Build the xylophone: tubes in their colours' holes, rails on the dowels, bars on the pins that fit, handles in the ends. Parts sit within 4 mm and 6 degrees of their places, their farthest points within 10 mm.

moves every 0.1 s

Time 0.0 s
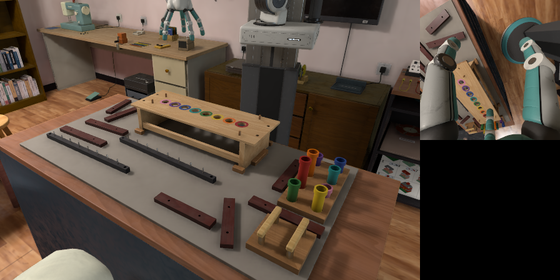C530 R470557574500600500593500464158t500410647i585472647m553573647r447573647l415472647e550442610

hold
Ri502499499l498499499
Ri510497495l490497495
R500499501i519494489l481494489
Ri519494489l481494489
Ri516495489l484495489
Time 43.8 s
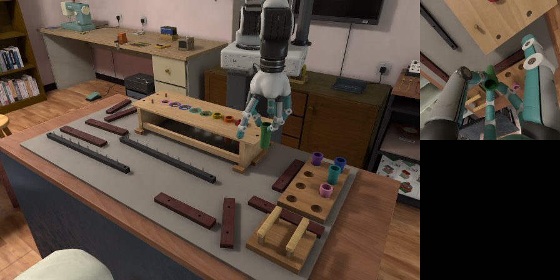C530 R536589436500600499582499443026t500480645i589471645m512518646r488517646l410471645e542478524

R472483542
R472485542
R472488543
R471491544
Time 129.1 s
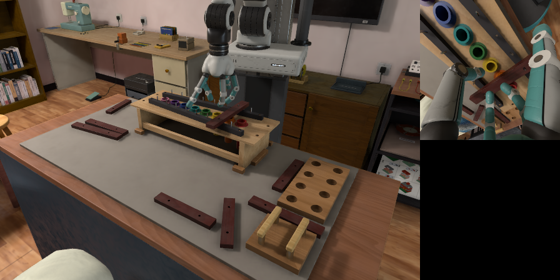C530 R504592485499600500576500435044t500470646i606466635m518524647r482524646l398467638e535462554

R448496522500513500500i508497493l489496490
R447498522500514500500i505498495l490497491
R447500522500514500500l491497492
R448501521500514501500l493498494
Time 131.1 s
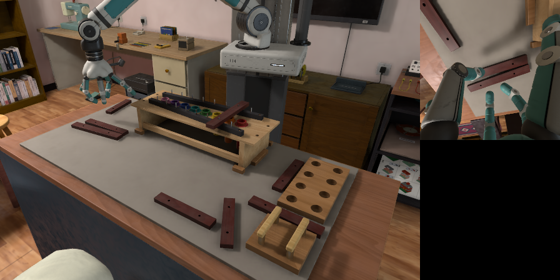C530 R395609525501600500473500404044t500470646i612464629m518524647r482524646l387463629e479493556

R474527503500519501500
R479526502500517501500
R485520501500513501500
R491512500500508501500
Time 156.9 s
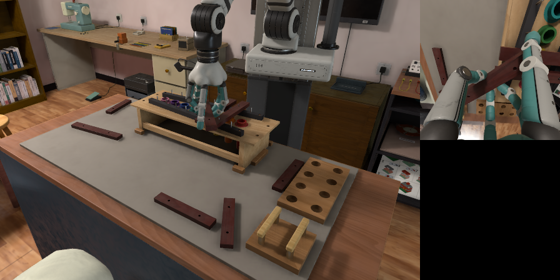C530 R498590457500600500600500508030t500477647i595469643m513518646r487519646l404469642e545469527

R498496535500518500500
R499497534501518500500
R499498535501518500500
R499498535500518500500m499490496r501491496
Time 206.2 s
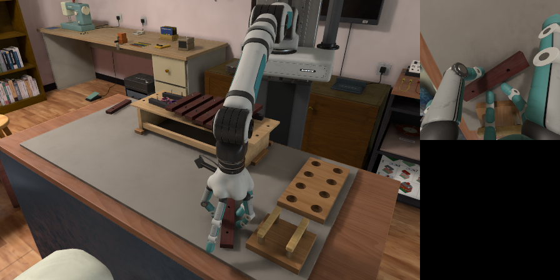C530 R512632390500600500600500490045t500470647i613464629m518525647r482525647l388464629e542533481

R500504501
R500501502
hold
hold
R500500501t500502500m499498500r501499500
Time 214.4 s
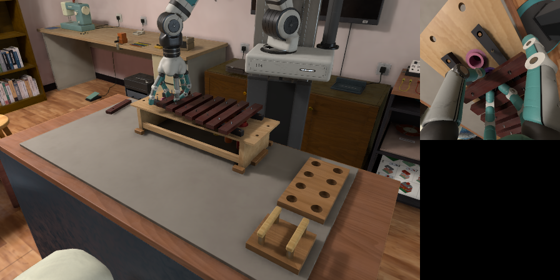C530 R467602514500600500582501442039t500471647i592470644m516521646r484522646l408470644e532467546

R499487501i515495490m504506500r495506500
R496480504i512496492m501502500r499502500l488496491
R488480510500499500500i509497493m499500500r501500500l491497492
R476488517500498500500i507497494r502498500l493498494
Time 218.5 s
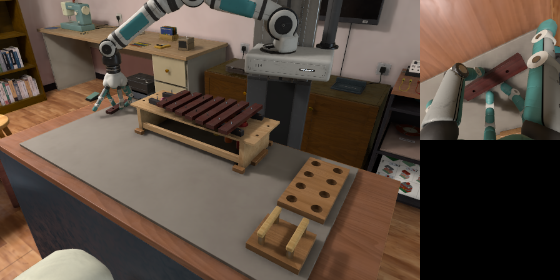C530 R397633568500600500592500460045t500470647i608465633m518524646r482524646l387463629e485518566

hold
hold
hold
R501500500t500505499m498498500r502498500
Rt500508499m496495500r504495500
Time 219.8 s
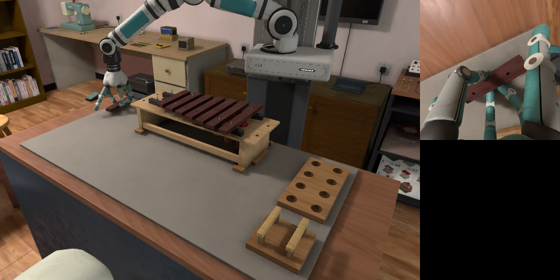C530 R398629567500600500592500460031t500478646i603467638m513520646r487520646l394466635e486516566

R517466486500502500500l506502505
R528465479500503500500i498501501m498491496l506502504
R536469474500503500500l506502504
R539472471500503500500
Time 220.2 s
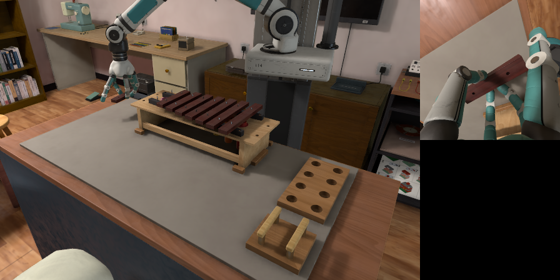C530 R411616557499600500590501456030t500478646i599468640m513519646r487519645l401468640e494499562

R539473470500503500500i496501502m498492497r502492497l506502504
R539473470500503499500i495502503l507502504
R539474470500504499500i494502503
R540475470500504499500i495502503l503501501
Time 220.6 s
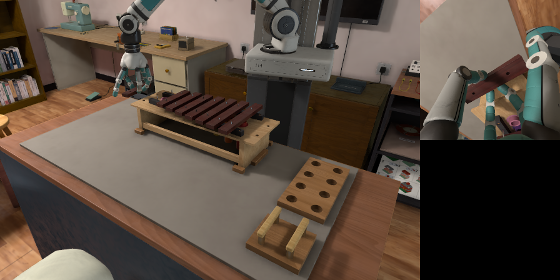C530 R428604544499600500587501451030t500478646i594470643m513519646r487520646l408470644e508483556

R540476469500503500500i496501502r501492497l502501501
R540476469500503500500i496501502l502501501
R540477469500504499500
R540478469500504499500i497501501m499491497l502501501
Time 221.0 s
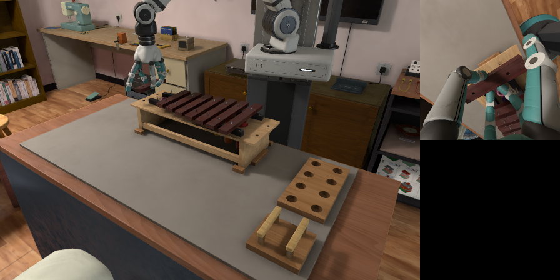C530 R445595530499600501584501446030t500478646i590471645m513519646r487519646l409471645e522472552

R539482471499503500500
R532492476499502500500
R523503483500502499500
R512510491
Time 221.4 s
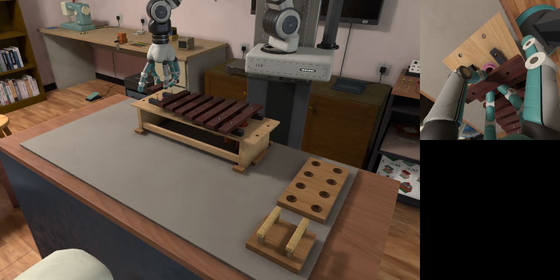C530 R458593521499600501582501443030t500478646i589471645m513519646r487519646l410471645e532467550

R504512497
R501508500
Rm500491496r500491497
hold
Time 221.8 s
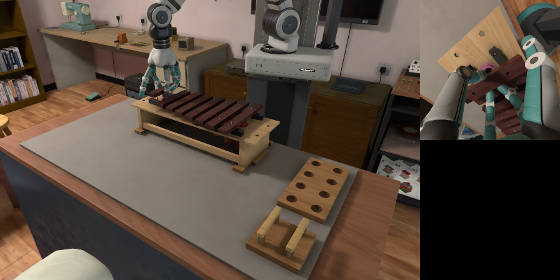C530 R458596521500600501582501443030t500477646i589471645m513519646r487519646l410471645e531468549

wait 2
R500499501
hold
R500499501
hold
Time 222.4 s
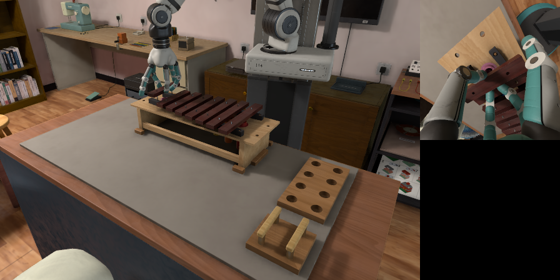C530 R458596521500600501582501443030t500477646i589471645m513519645r486519646l410471645e531468549

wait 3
Rt500512494m501491497r499492497
hold
hold
R501503501
R500506501
R500507500
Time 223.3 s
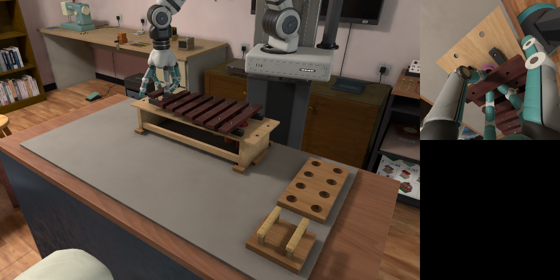C530 R458597521500600501582501443030t500477646i589471645m514519645r486519645l410471645e530468549

R500506500
R501503501
hold
hold
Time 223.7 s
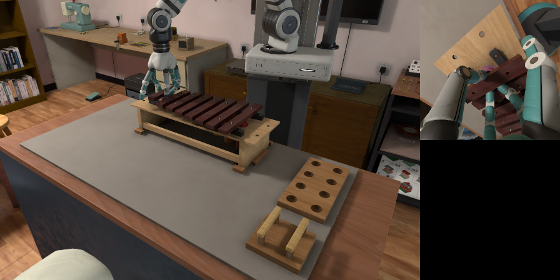C530 R457599521500600501582501443030t500477646i589471645m514519645r486519645l410471645e529469548

hold
Rm502492498r498492498
hold
hold
R501502500
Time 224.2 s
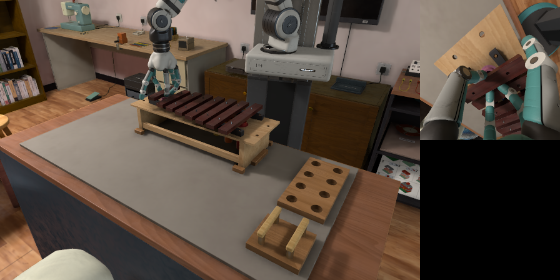C530 R458599521500600501582501443031t500477646i589471645m514519646r486519646l410471645e529469548

R501505500
R501507500
R501506500
R501503501
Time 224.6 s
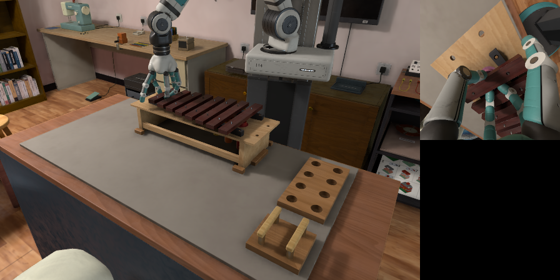C530 R457602521500600500582501443031t500477646i589471645m514519646r486519646l410471645e527470548

R501501501
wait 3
R500500501t500506497m501496499r499496499
Rt500501500m500499500r500499500
R500500501t500499500m501500500r500501500
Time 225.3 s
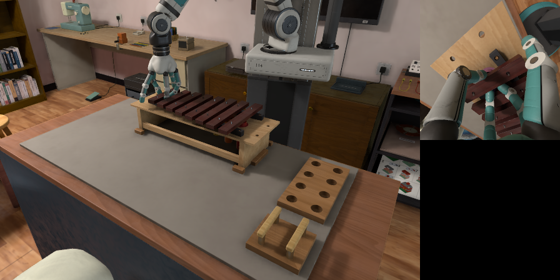C530 R457602521500600500582500443031t500476647i589471645m514519646r486519646l410471645e527470548

Rm501501500r499501500
R500500501t500499500
Rt500499500m502501500r498501500
Rt500495500m504504500r496504500
R500498501t500496500m505505500r495505500
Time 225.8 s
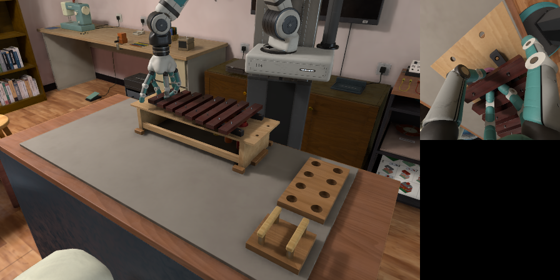C530 R457602521500600500582500443036t500473647i589471645m515521645r486520645l410471645e527470548

R500494501
R501488500m505504501r495504501
R501481500t500499500i507498497m501501501r499501501l493498497
R501478501i515495491r501500501l487496492
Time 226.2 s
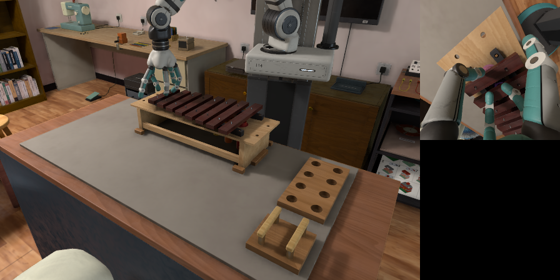C530 R457596521500600500582501443046t500471647i592470644m519525646r481525646l407470644e529468549

R501482501t500499500i516495491m498499500l487495492
R501488501i514495490l489496492
Ri511496491m499500500l488496491
Ri505498495l490497492
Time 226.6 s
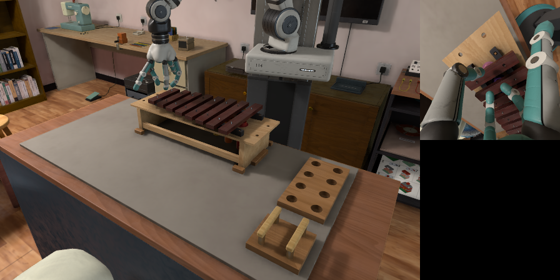C530 R457592521499600500582501443044t500470647i606465635m518524646r482524647l392465634e532467550

Ri503499497
hold
B499502500
B497511500
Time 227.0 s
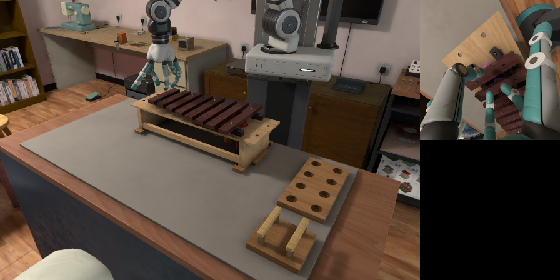C530 R457592521500600501582501443044t500470647i605466636m518525647r482524647l388464630e532467550

Ri505499496 B495525500
B492538500
Ri504499496 B490546500
Ri504499496 B489548500
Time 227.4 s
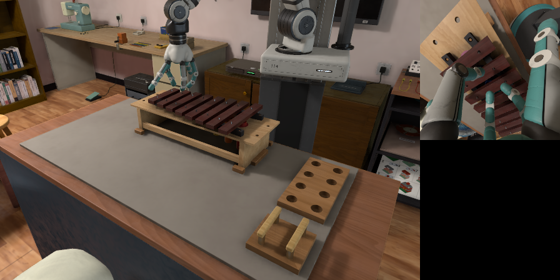C530 R475592518499600501582501443044t500470647i609465633m518525647r482524647l388464630e548466548

Ri504498496 B490544500
B492535500
Ri502499498 B495523500
B499511500
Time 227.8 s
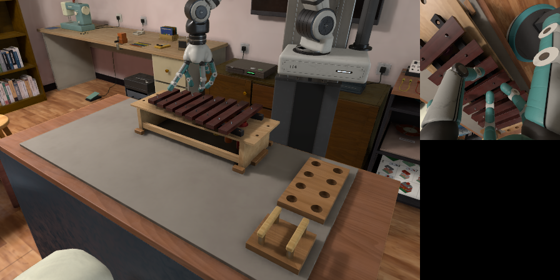C530 R490592516499600501582501443044t500470647i613463629m518525647r482524647l388464630e563467545

B505509500
B512518500
B519532500
B525543501
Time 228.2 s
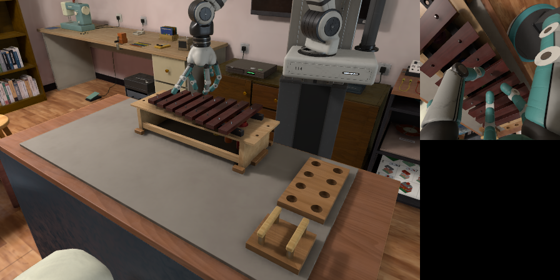C530 R495592508500600500582500443044t500470647i612463629m518525647r482524647l388464630e569467538

R504498497 B527547501
B526545500
B521537500
B514524500
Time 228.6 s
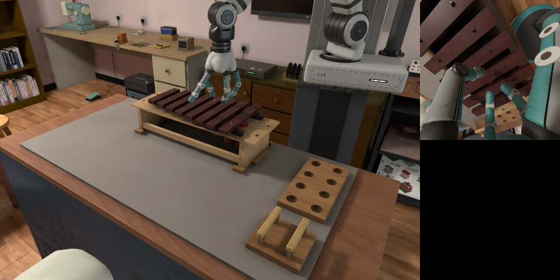C530 R510592490499600501583501444044t500470647i612463629m518525647r482524647l388464630e583467521

B506510500
hold
hold
hold
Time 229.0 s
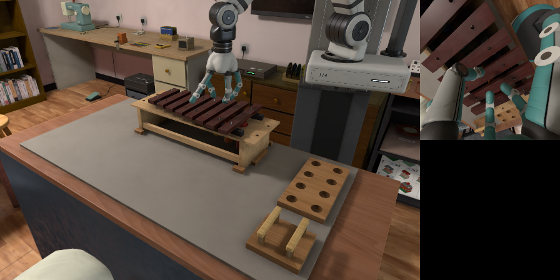C530 R510592490500600500582501443044t500470647i612463629m518525647r482524647l388464630e585467519

hold
hold
hold
hold
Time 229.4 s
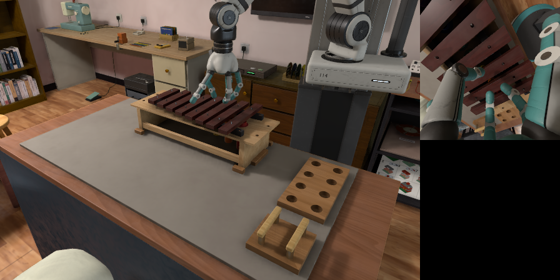C530 R510592489500600501582501443044t500470647i612463629m518525647r482524647l388464630e585467519

hold
R502499495t500498500m501501500r499501500
R505499486
R509499473
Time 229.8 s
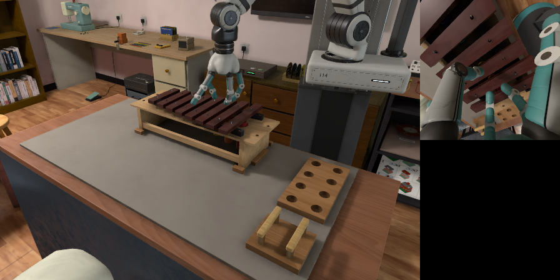C530 R511592485500600501582501443047t500469647i612463629m518525647r482525647l388464630e585467517

R511499463
R513499456
R515500452
R515501450
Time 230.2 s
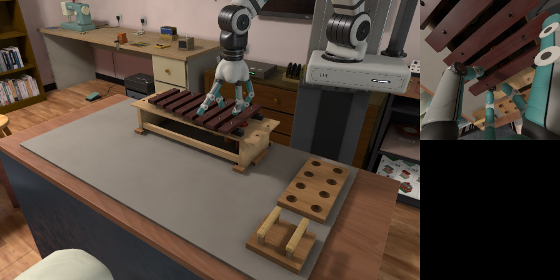C530 R517592465499600501582501443047t500468647i612463629m519525647r481525647l388464630e586468510

R516502451
R516503452
R516505452
R515506452
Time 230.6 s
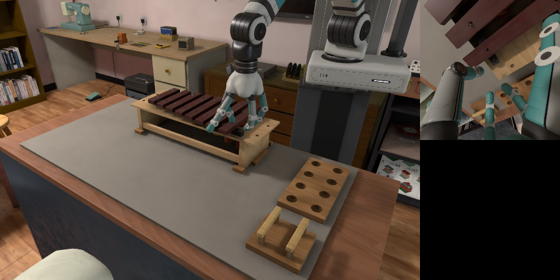C530 R524594443499600501582501443047t500468647i612463629m519525647r481525647l388464630e585472500

R515506452
R516507452
R516508452
R516509453
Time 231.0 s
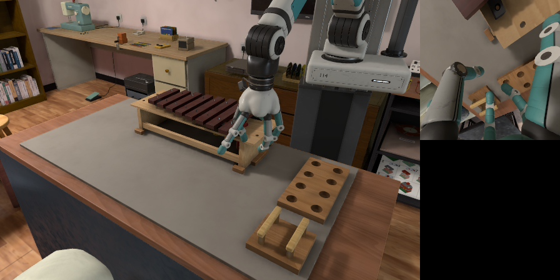C530 R531598422499600501582501443047t500468647i612463629m519525647r481525647l388464630e585479489

R516510453
R516510453
R515510453
R515510453
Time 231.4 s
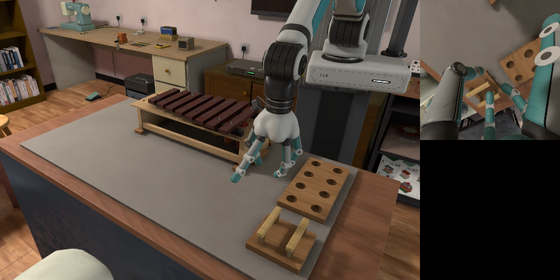C530 R538603401499600501582501443047t500468647i612463629m519525647r481525647l388464630e585488477

R515511453
R516511453
R515511454498501500500
R514510456
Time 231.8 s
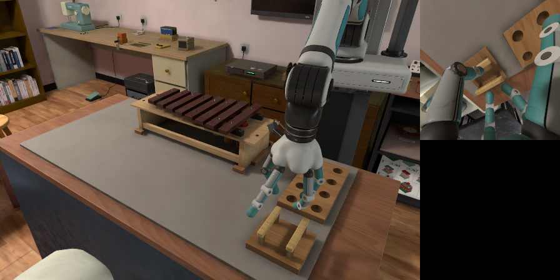C530 R545608379499600500582501443047t500468647i612463629m519525647r481525647l388464630e587502464

R513509461499500500500
R510506472
R505504484
R502501494
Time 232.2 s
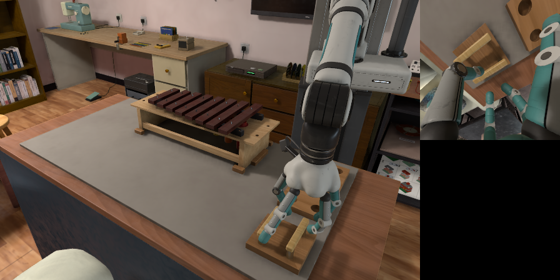C530 R549611368499600500582501443047t500468647i612463629m519525647r481525647l388464630e588515457

hold
hold
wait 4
R499499502
hold
